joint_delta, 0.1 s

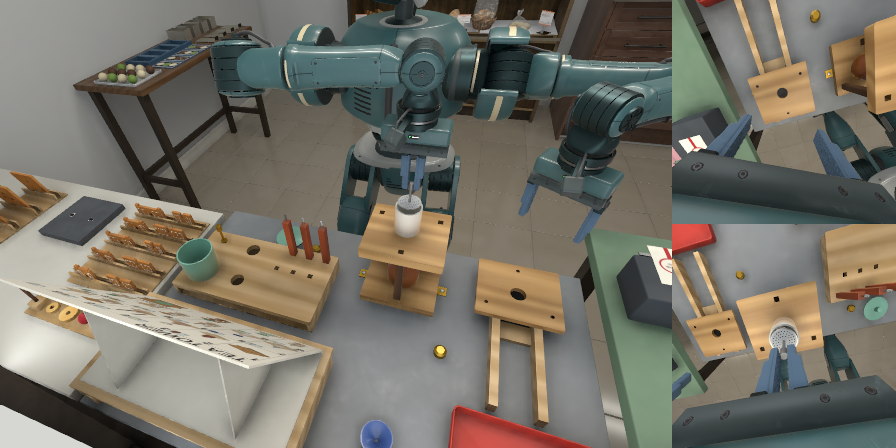R joints 109 1 -87 97 -71 91 98, 328 84 1023, 0 0 -100, -1 -100 0, 11. L joints 124 84 -112 130 -80 97 16, 319 334 972, 1 0 -100, -51 -86 0, 87. Torso joints 343. Base. Camera 851 144 1418, -66 -28 -69, -32 94 -7

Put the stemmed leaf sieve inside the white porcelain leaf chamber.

R499500499501498498501489 B500500500
